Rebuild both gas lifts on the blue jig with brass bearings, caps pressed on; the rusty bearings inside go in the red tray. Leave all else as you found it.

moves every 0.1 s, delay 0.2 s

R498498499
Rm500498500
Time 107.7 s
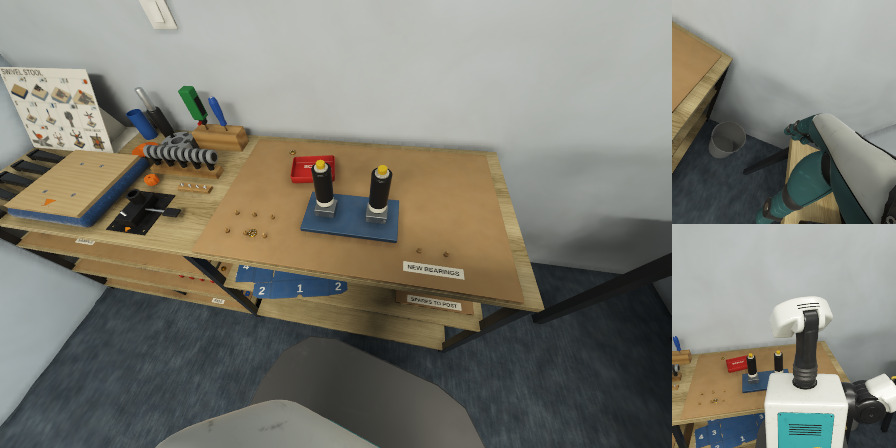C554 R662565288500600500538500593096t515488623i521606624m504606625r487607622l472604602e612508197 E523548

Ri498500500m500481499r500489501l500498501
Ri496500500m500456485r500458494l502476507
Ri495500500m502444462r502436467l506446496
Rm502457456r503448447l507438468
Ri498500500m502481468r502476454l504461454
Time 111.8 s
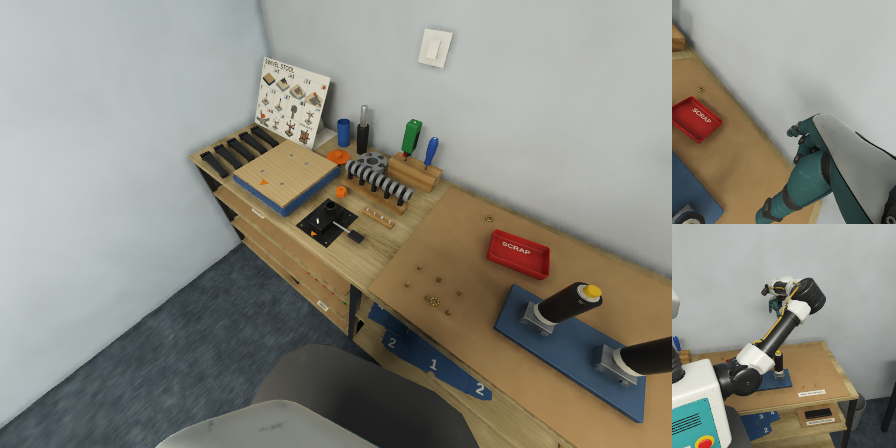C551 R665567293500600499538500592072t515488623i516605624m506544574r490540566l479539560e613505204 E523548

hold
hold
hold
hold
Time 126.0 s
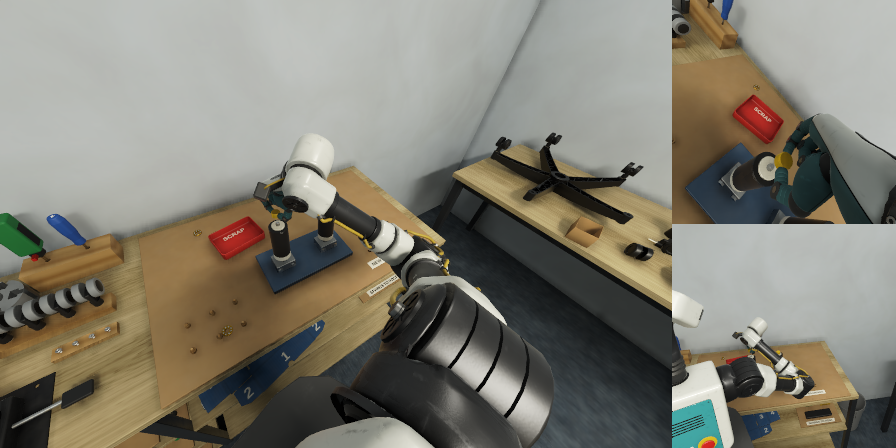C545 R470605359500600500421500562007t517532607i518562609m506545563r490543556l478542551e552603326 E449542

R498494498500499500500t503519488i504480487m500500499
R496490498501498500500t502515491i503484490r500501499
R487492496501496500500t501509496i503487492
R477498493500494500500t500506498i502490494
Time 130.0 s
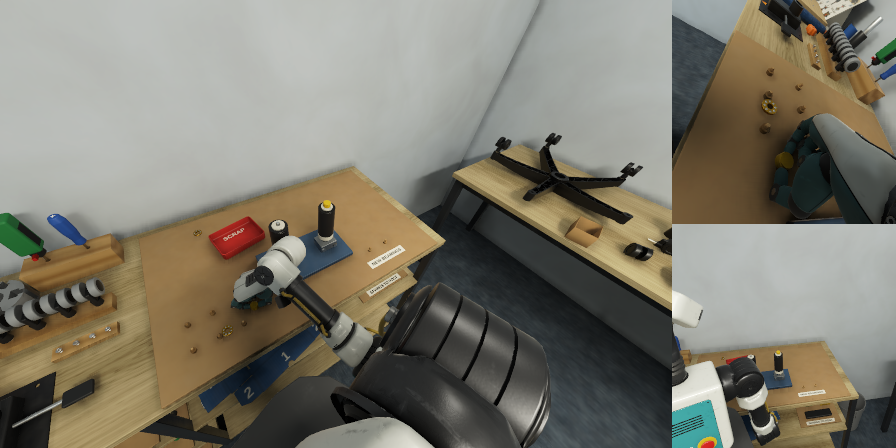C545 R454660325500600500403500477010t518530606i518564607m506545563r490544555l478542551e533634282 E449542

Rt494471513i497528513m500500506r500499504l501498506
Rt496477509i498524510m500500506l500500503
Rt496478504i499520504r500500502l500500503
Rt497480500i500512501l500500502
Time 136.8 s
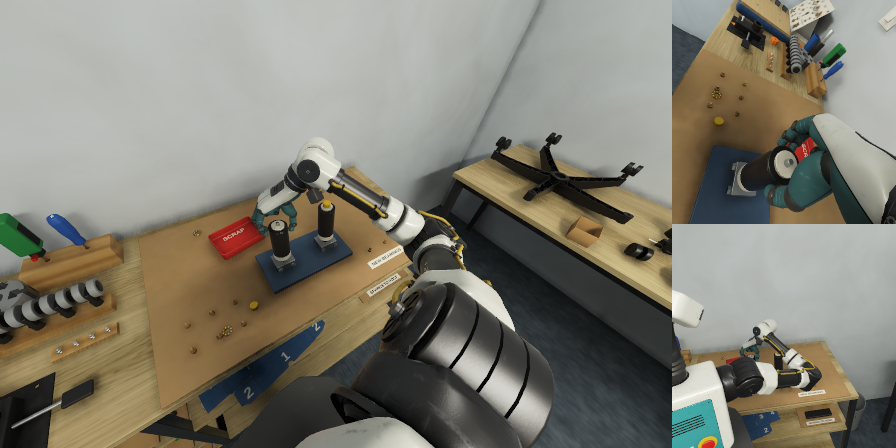C545 R469615358500600500403500477049t515513625i524578626m506577625r490540566l479540559e558594330 E449542

Rt500499500i500494500m501500500
Rt500507499i500497499m500497499
Rt501516497i499493498m500493497r500500498l500500498
Rt502525495i499490498m500489497r500500497
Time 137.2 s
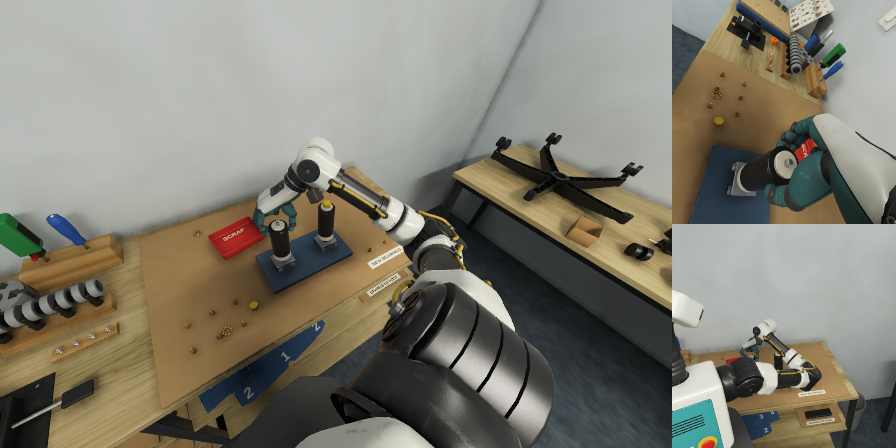C545 R469615358500600500403500477046t515514625i524575626m506575626r490540566l479540559e558594330 E449542

Rm500489497l501500497
Rt502524495i499488498m500488497r500500497
R499498499r500500497l501501498
Rl500500498
Rr500500497l500500498
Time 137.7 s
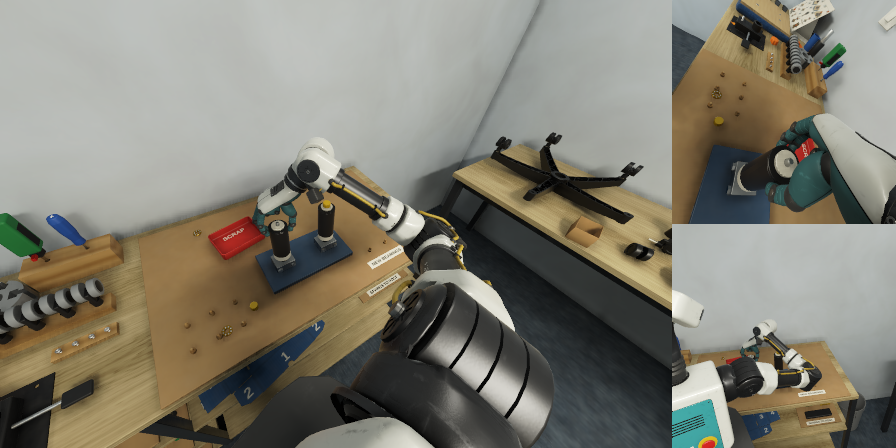C545 R469615358500600500403500477043t515516624i524574625m506574625r490540562l479540556e558594330 E449542

hold
R500495499r499501497l500500498
R500491499
R499485499
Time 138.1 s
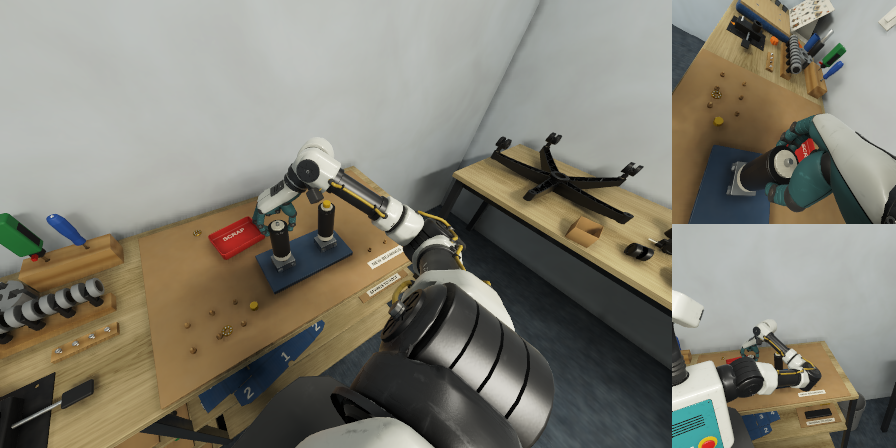C545 R469615358500600500403500477043t516516624i524574625m506574625r491540559l479540554e557594330 E449542

R499479498r500501499l500501499
R500467498
R500456498
R500447499r500501499l500501499
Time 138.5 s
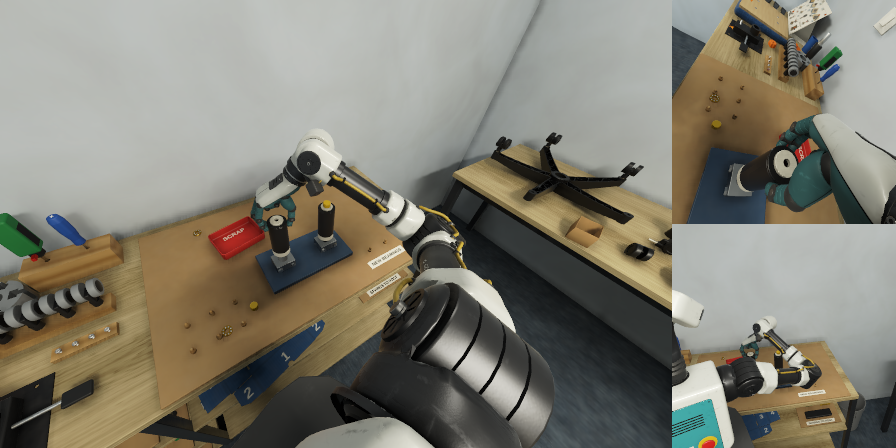C545 R469609358500600500403500477043t516516624i524574625m506574625r490541557l478540552e557592332 E449542

R500445499
R500446499
R500453500
R499465505499502500500
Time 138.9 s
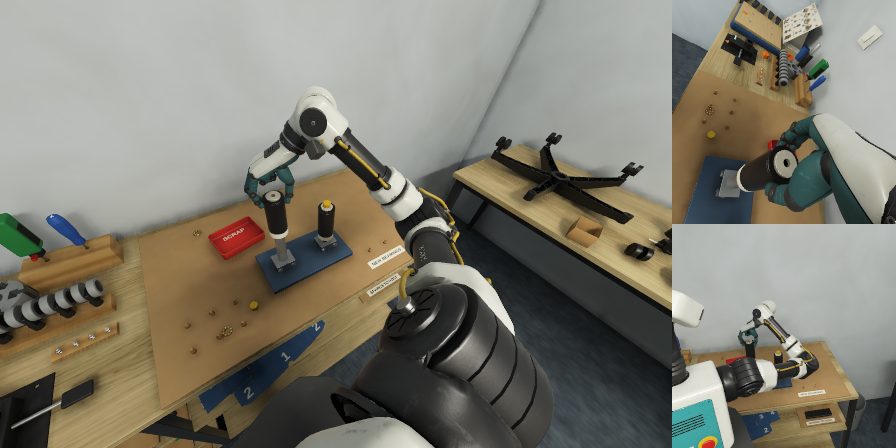C545 R469588358500600500403500477043t516516624i524574625m506574625r490542556l478542551e552585337 E449542

R499478514500504499500
R498492526500506499500
R497504536500508500500
R497517541500511500500
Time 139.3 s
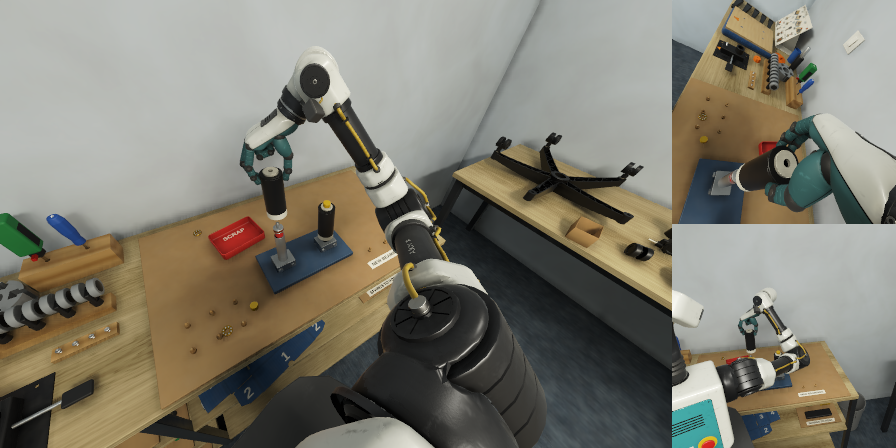C545 R468576363500600500402500480043t516516624i524574625m506574625r490542556l478542551e541583341 E449542

R497525542501513500500
R497532540501515500500
R497537536501516500500
R498543532501516500500
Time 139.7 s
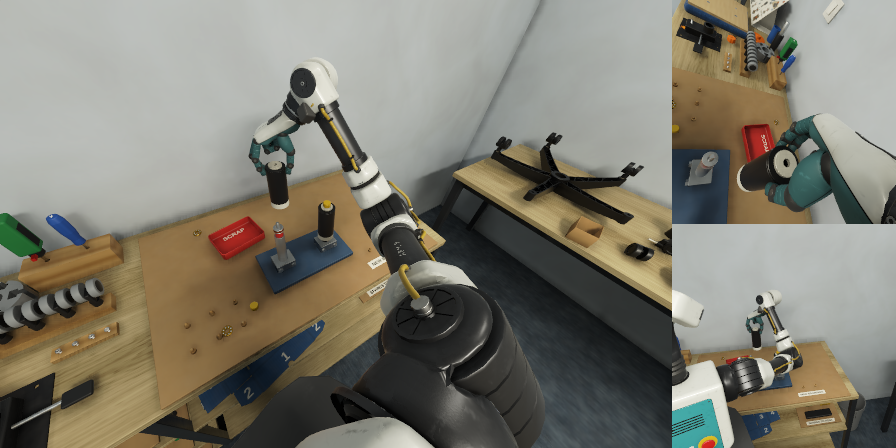C545 R467585380500600499400500497043t516516624i524574625m506574625r490542556l478542551e533586340 E449542

R498546526502516500500
R499548520502515500500
R499549514501513500500
R500549509501511500500
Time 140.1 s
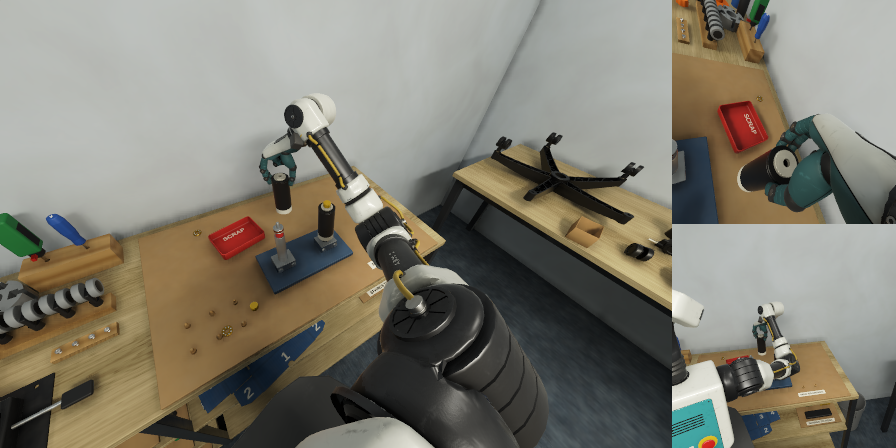C545 R466604393500600499402500520043t516516624i524574625m506574625r490542556l478542551e531593336 E449542

R500545504501509500500
R500536501501506500500
R500524499
R500514498
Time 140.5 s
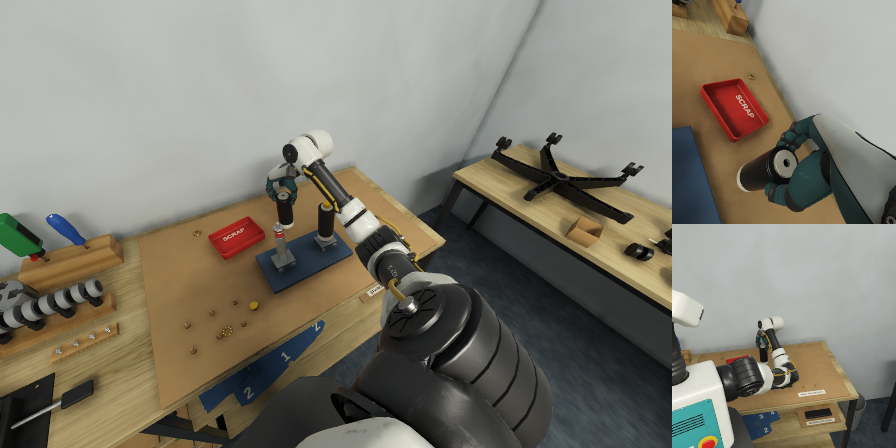C545 R465625397500600499406500534043t516516624i524574625m506574625r490542556l478542551e533602331 E449542

R501508499
R501503499
hold
hold
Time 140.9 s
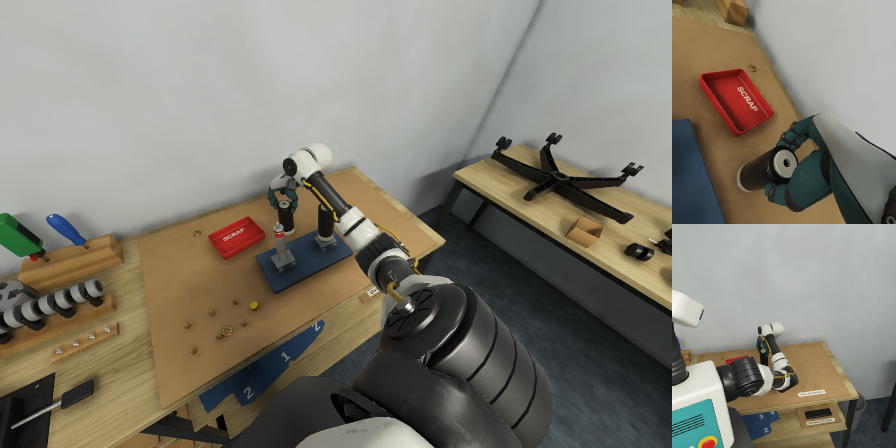C545 R465631397500600500406500535043t516516624i524574625m506574625r490542556l478542551e533605328 E449542

R500499498t501512498i499494499m500494498
Rt501500500i500500501m500499500
Rt500498500i500502500m500502500
Rt500496500i500504500m500504500
Rt499494500i500508499m500509500r500499502l500499501
R500498499r500497503l500500503
Rt499499500i500504500m500505500r500499506l501498505
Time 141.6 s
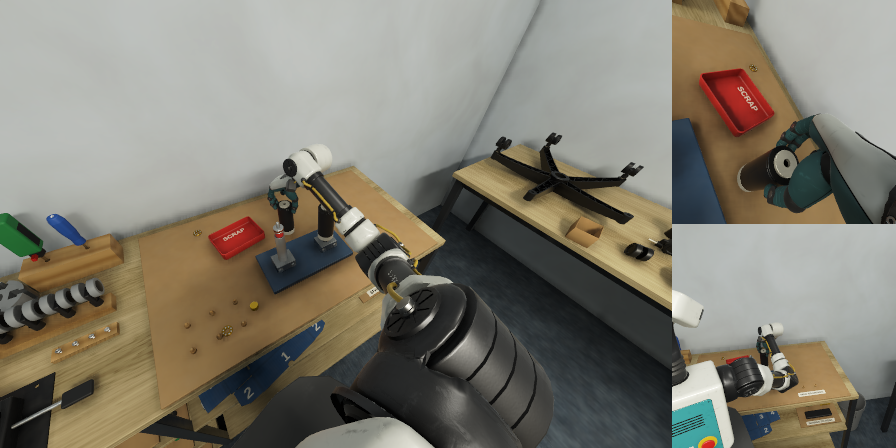C545 R465632397500600500406500535048t516513624i524576626m506576625r490542556l478542551e533605328 E449542

Rt500502500m500501500r500499504l500499503
R500495498r500500503l501498504
R500490498r500500502
R500482499r500500502l501499503
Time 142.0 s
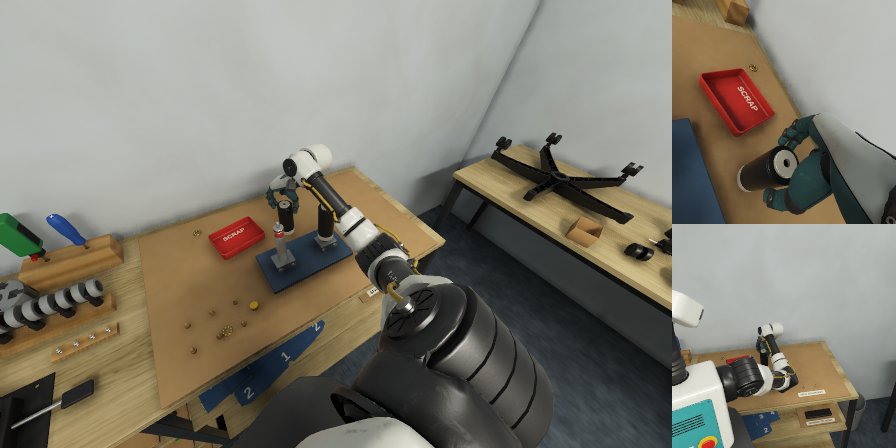C545 R465632397500600500406500535058t515510624i524583625m507583625r490540561l478540555e533605328 E449542

R501475499r500500502
R501476499r500500502l500500502
Rr500500502
hold
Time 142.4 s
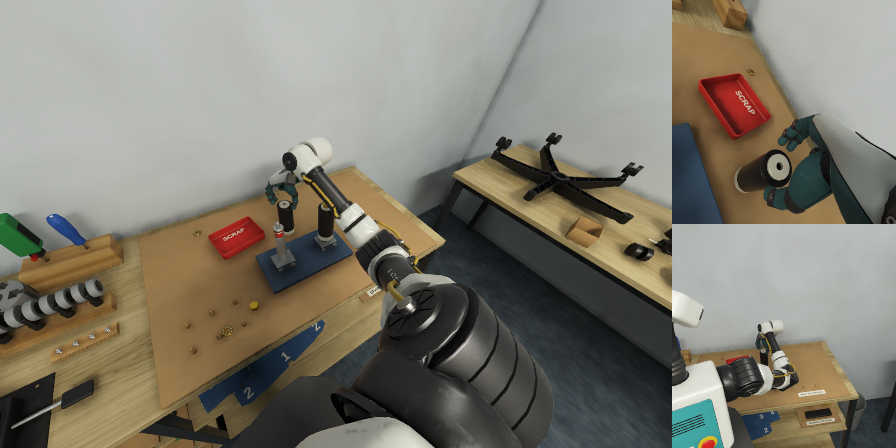C545 R465626397500600500406500535056t515511624i524582626m507583625r490540564l479539558e533603330 E449542

hold
Rt500499500i499501500m500499500
R500497498t500495501i498507501m499488496
Rt500486501i495515501m498470480
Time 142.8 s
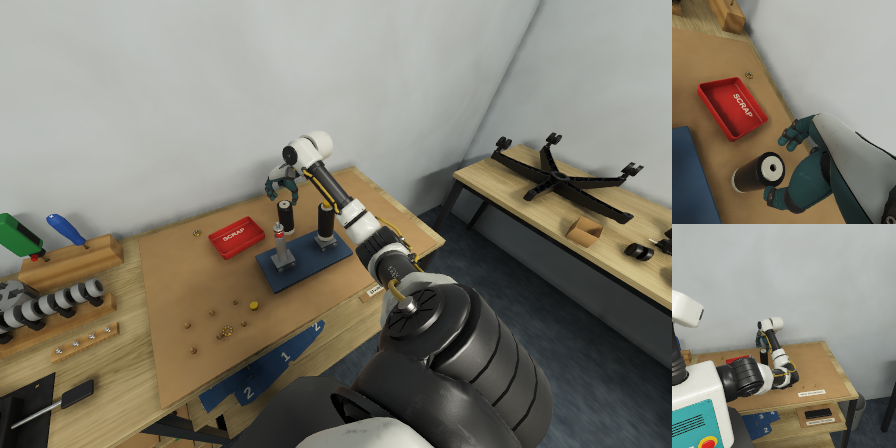C545 R465623397500600500406500535056t515511624i524582626m507583625r490540566l479539560e533602331 E449542

Rt500480499i494520498m499464461
Rt500482498i493515497m501474458
hold
hold
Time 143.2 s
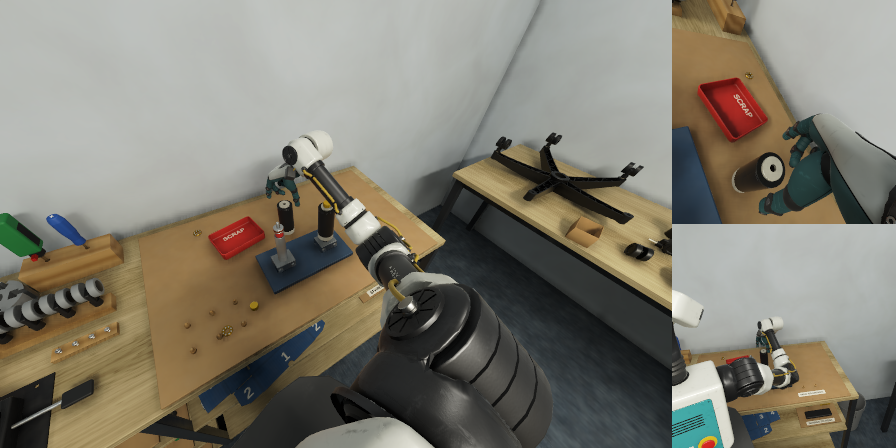C545 R465623397500600500406500535062t515498625i520597626m505554606r490540566l479539560e533602331 E449542

Rm500500494
hold
hold
hold
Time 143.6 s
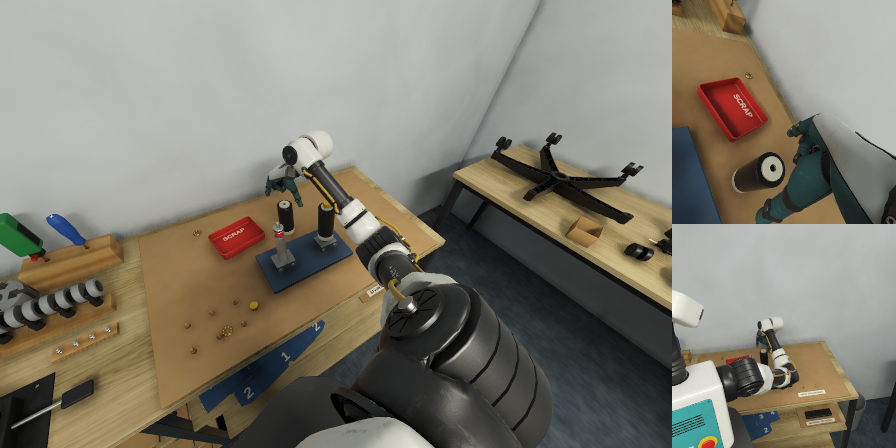C545 R465623397500600500406500535071t515488623i515605624m506543576r490540566l479539560e533602331 E449542

hold
R501489485500502500500t500513501i500488501
R502480471500503500500t500516500i500484500
R503473459501504500500t500515499i500485497
R504471455500505500500t500510493i500487486
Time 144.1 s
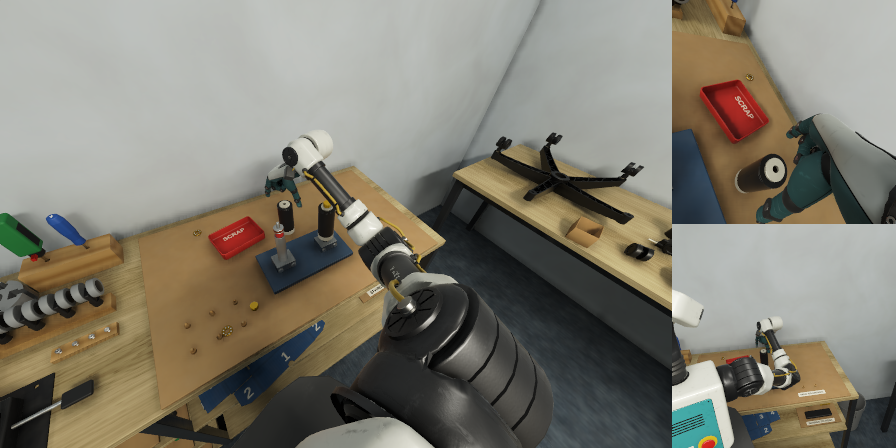C545 R466620393500600500407500537062t515494624i515598625m506544575r490540566l479539560e535602330 E449542

R504470453500505500500t500512486i501488484
R503471453499505500500t500510485i501490487
R503474452499505500500t501511488i501490494
R503482455499505500500t501507496i500501500
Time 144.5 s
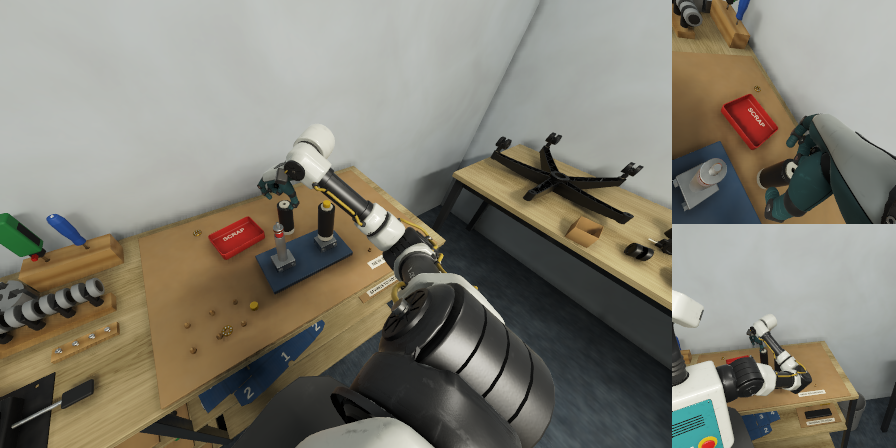C545 R467609376500600501410499543034t516512615i516579611m506544575r490540566l479539560e547601330 E449542

R502500467t500504498i500498499m500500499r500500499l500500499
R501517480499502500500t500504500i500496500r500500501l501500500
R500526491t500503499i501494499
R499526497r500500501
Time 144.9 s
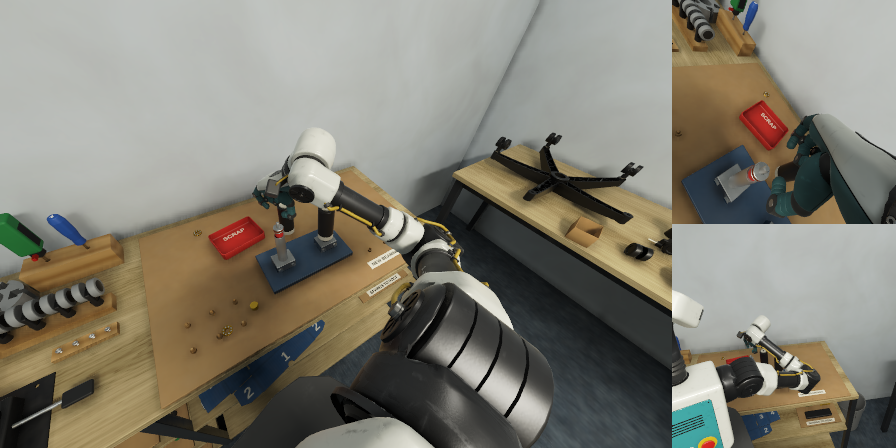C545 R469605360500600500412500548024t516520607i516575608m506544574r490540565l478539559e557596329 E449542

R499519499t501502500m500500501
R499511499
R499505499t500501499i500497499m501500500r500500499
Rt500506498i501492498m500500497r500500497l500500498
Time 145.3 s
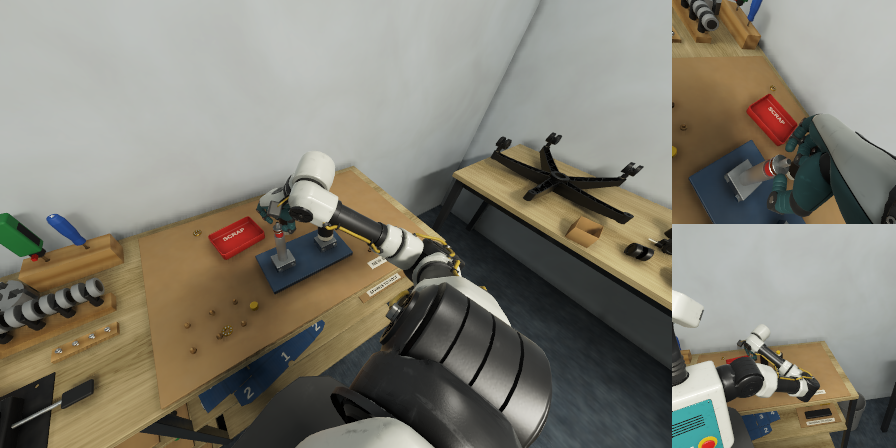C545 R469615359500600500413500549018t517523607i517570607m506544574r490540566l479539560e558602324 E449542

Rt500502499i500498499m500500499r500500499l500500499
Rt500499501i499503501m500500501r500500501l499500500
Ri499505502l500500501
Rt500498501
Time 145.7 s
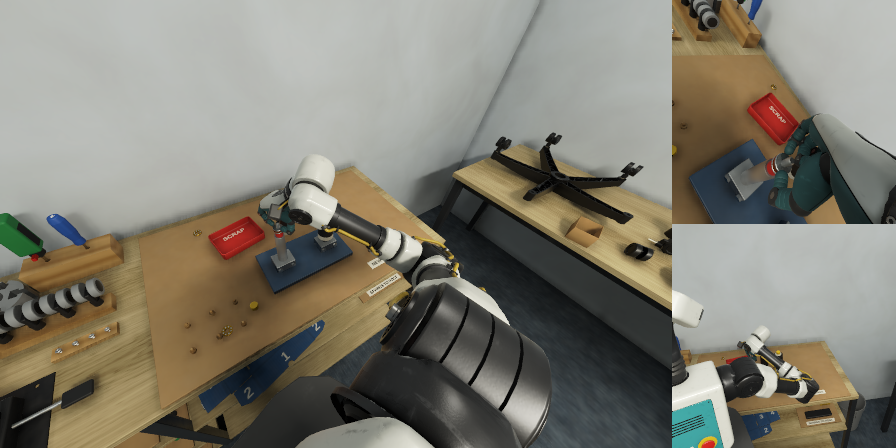C545 R469616359500600500413500549012t517527605i518565606m506544572r490540564l479539558e558604323 E449542

R499498499
hold
R499498499
hold
R499498499
hold
Rt501505500i501495500
hold
Ri501495500
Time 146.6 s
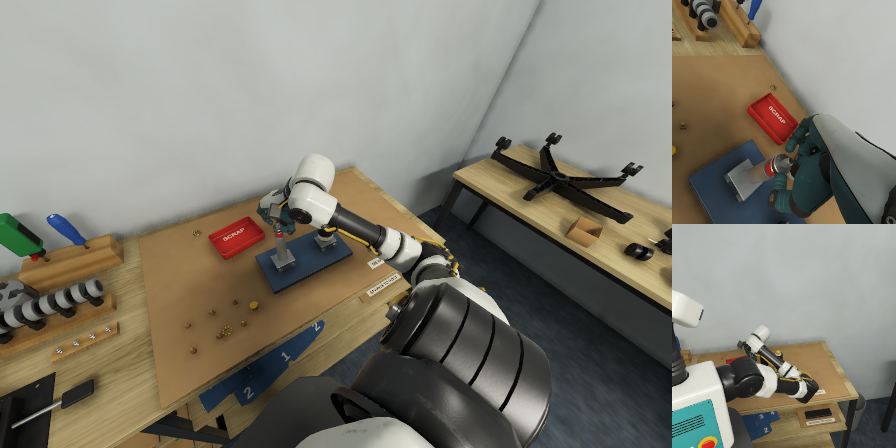C545 R469616359500600500413500549017t517524607i517569608m506544574r490540566l479539559e558604323 E449542

Rt500498500i501495500
Ri500495500
Rt500499499i500499499
Rt500503498i500498498m500500498r500500499l500500499
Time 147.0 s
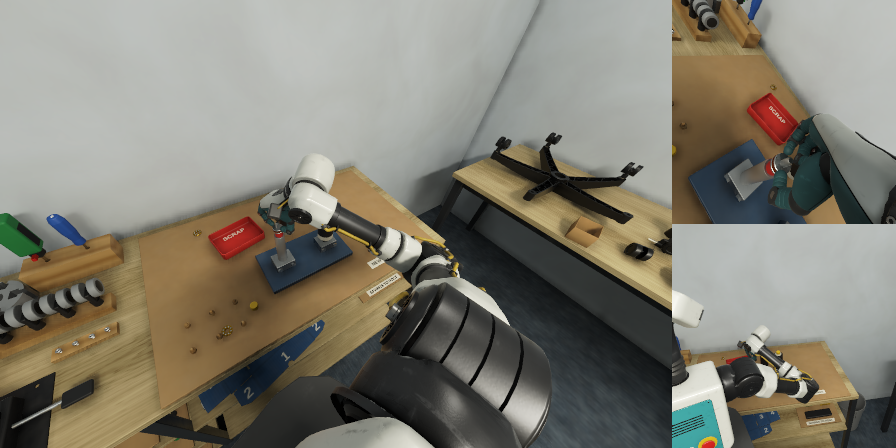C545 R469616359500600500413500549011t518527607i518564608m506544574r490540566l479539559e558604323 E449542

Rt500504498i500498498m500500497r500500497l500500497
Rt500504499i500496499
Rm500500497r500500497
Rt500503499i501495498m500500497r500500497l501501497
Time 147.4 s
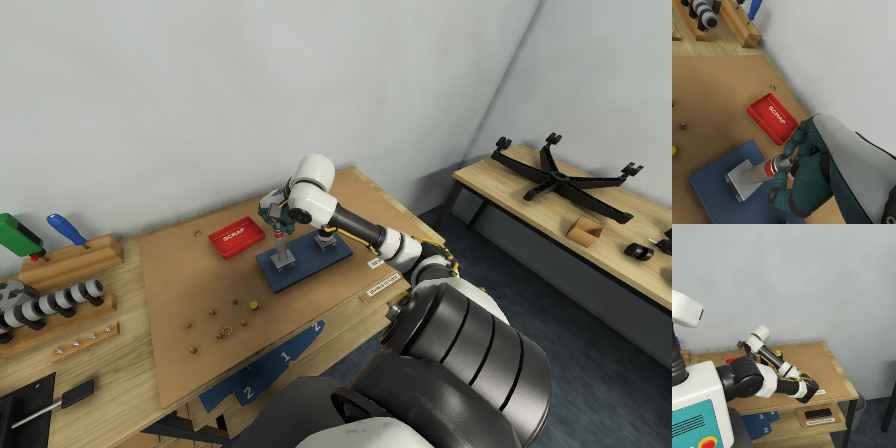C545 R469616359500600500413500549011t518527606i518563607m506544573r490540565l479539558e558604323 E449542

Rm500500497
Rm500500497r500500497
Rm500500497r500500497l500500498
R499498499
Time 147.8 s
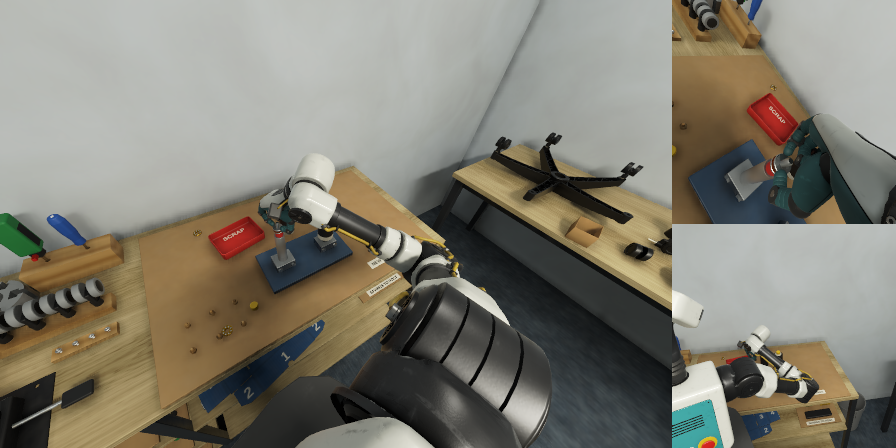C545 R469616359500600500413500549011t518528607i518563608m507544570r491540562l479539555e558604323 E449542

R499497499m500500497r499501498l500501498
R499493499
R499489499
R499485499t499503498m500501499r500501499l500501499
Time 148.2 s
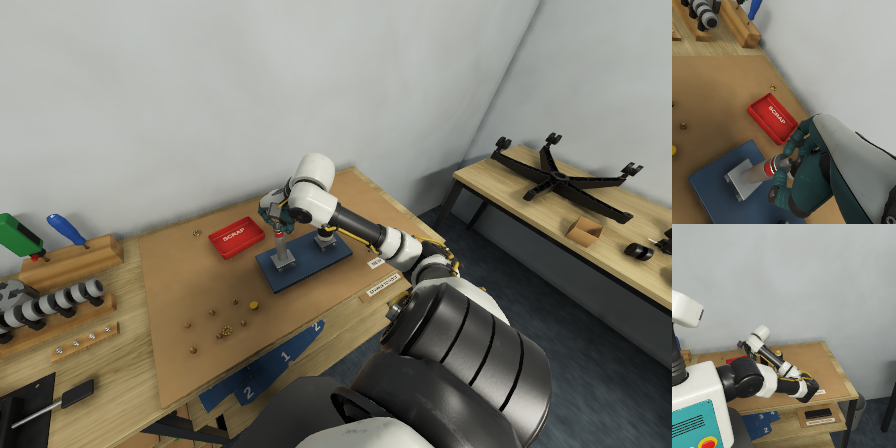C545 R469616359500600500413500549011t518528607i518563608m507544566r490540558l479540553e558603323 E449542

R499481499
R495479498500499500500
R490480496500497500500r500502499
R482487493500495500500
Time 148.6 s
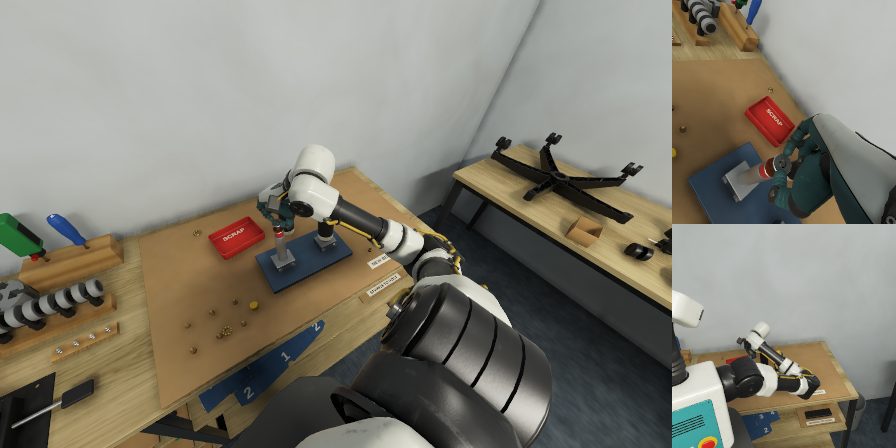C545 R469611359500600500413500549011t518528607i518563608m507544564r490541557l479541552e558600326 E449542

R474497491501493499500
R468505489500491499500
R463513488500488500500
R460521487500485500500
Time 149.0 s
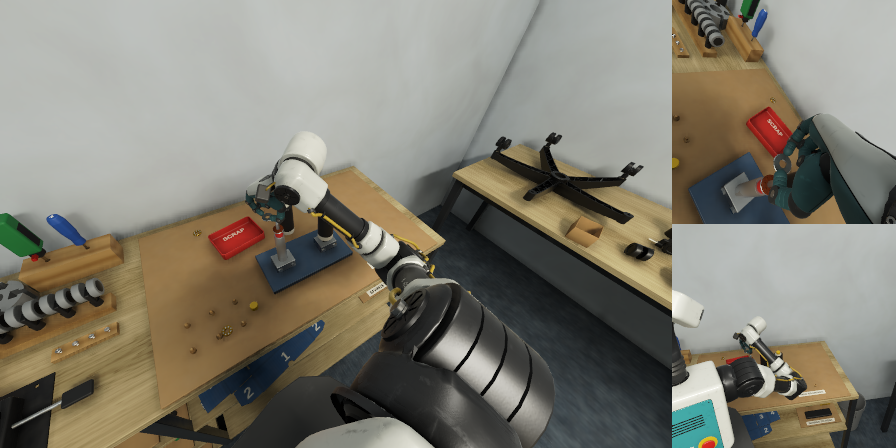C545 R462606357500600500410500543011t518528607i518563608m507545564r490543556l478542551e539610324 E449542

R460526486501483500500
R462527486501482500500
R465528488501482500500
R467530488500481500500
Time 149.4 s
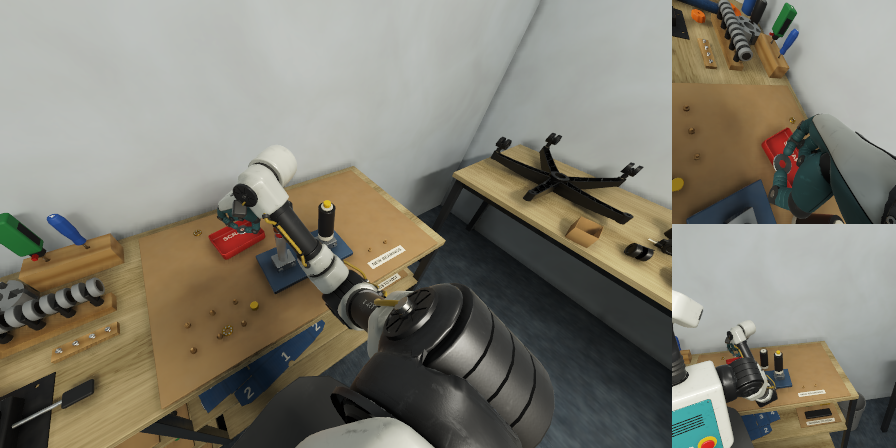C545 R448613352500600499404500526011t518528607i518563608m507545564r490543556l478542551e513620311 E449542

R468532489500481500500
R469535489501482501500
R472539490501483501500
R475542491501483500500
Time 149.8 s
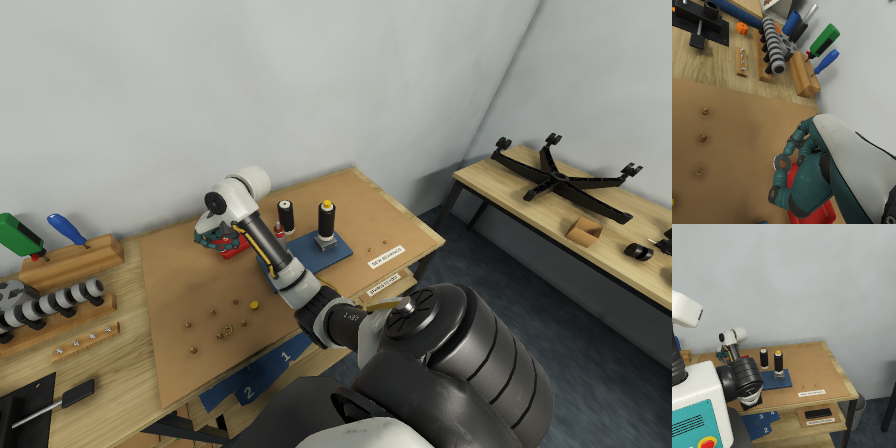C545 R433626347501600499400501499011t518528607i518563608m507545564r490543556l478542551e501621302 E449542

R479544493500484500500
R485543494500487501500
R492535496500491501500
R497526498501495501500
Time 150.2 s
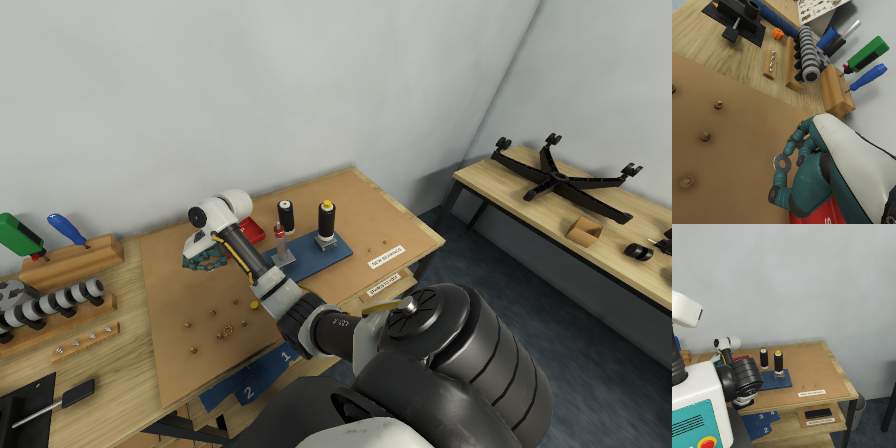C545 R421646344501600500404501471011t518528607i518563608m507545564r490543556l478542551e494620298 E449542

R499516499
R500511499
R500505499
hold
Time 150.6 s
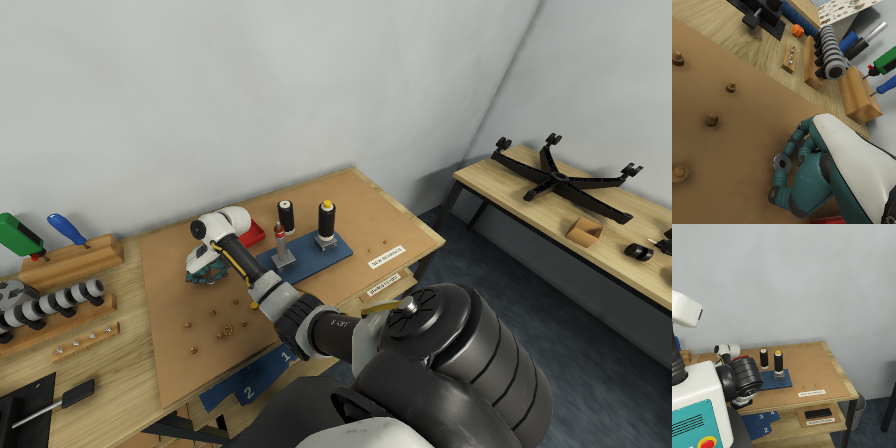C545 R419658343500600500407500462011t518528607i518563608m507545564r490543556l478542551e493620297 E449542

hold
Rt499502499i500497499
Rt500501500i500499500
Rt500498500i500502500
Rt500496500i500504500
Rt500495500i500505500
hold
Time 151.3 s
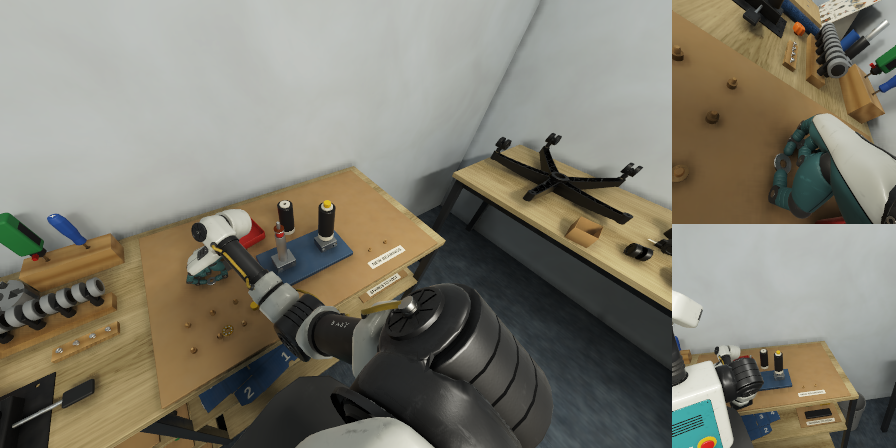C545 R418660343500600500407500463011t518528607i518564608m507545564r490543556l478542551e493620297 E449542

Rt499497500
Rt499497500i499503500
R501498499
R500495499t500498501i499502501
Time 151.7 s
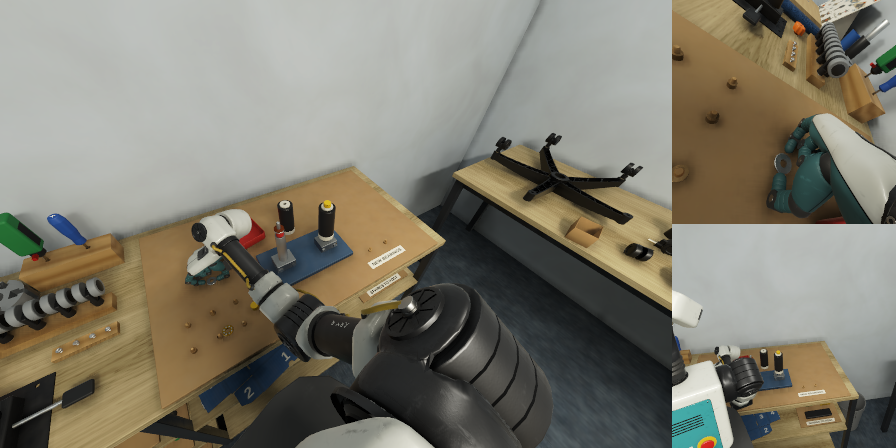C545 R418660343500600500407500463017t517524607i518568607m507545564r490543556l478542551e493620297 E449542

R500490499t500501500i499502501m500499503r500499502l500499502
R500482500t500502499i500498499m500499510r500497509l501497508
R502473503t500502499i500499499r500497509
R506462509i500499500r500499504l500499503
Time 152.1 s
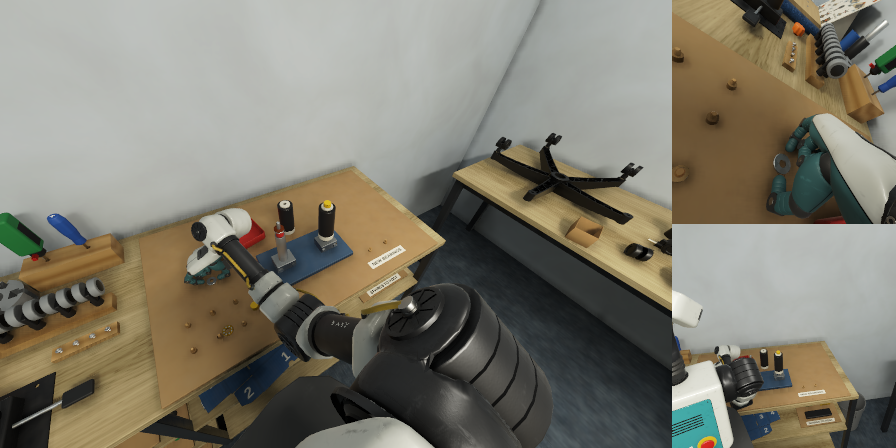C545 R419659343500600500407500463021t517521607i517570608m507545564r490543556l478542551e493620297 E449542

R511455516t500501500r500500502l500500502
R516455522r500500501
R521457527
R525460528
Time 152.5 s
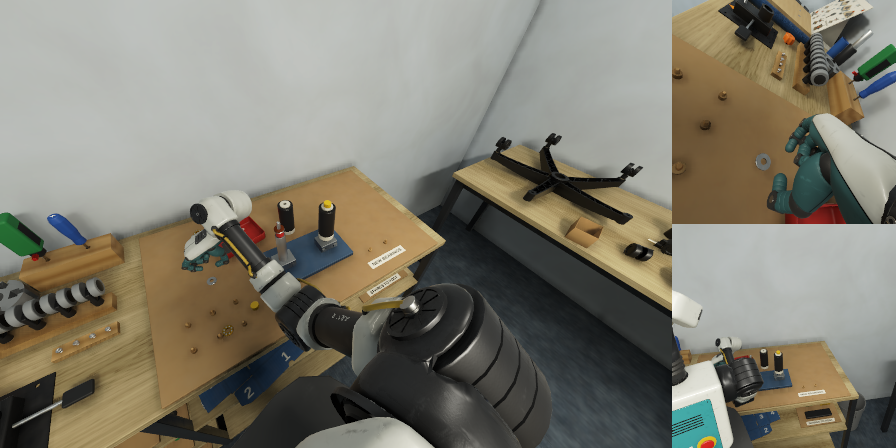C545 R421645347500600500407500463018t517524606i517569608m507544574r490540564l479539558e494618302 E449542

R529462526
R533463523
R536464518
R539464511
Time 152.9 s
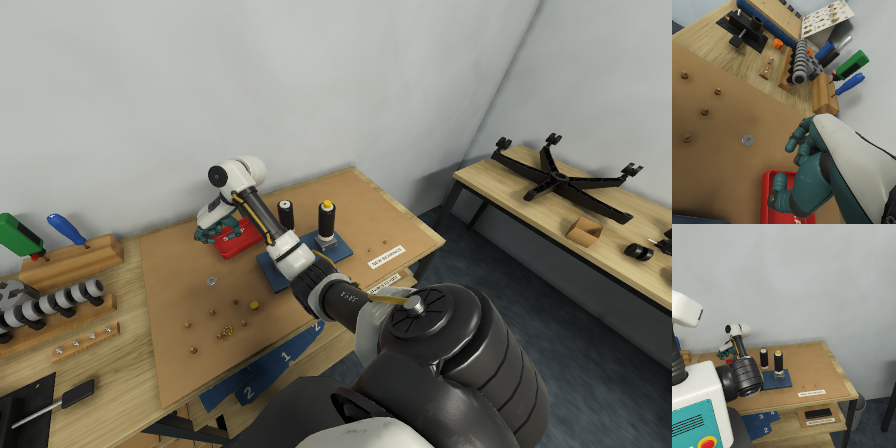C545 R429630357500600500407500463017t517524606i517569608m507544574r490540566l479539559e500611316 E449542

R542464504
R543466498
R544470492
R544476487
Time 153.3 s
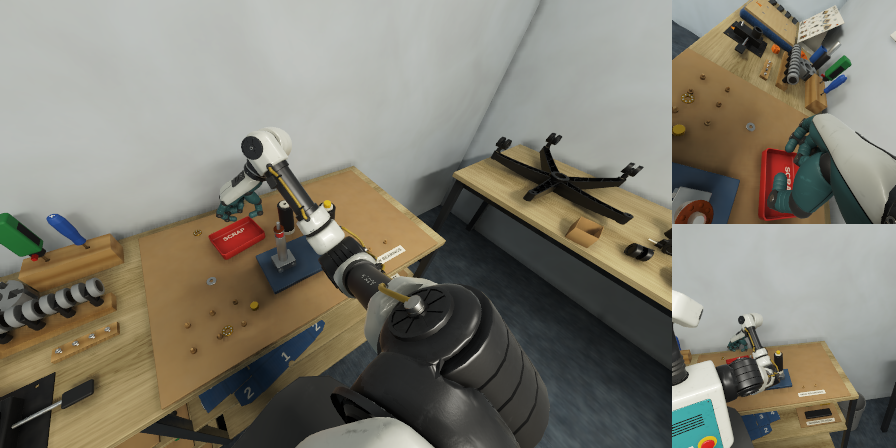C545 R447613365499600501407500463017t517524606i517569608m507544574r490540566l479539559e515606327 E449542

R540487484
R526506487
R512521492
R503527497
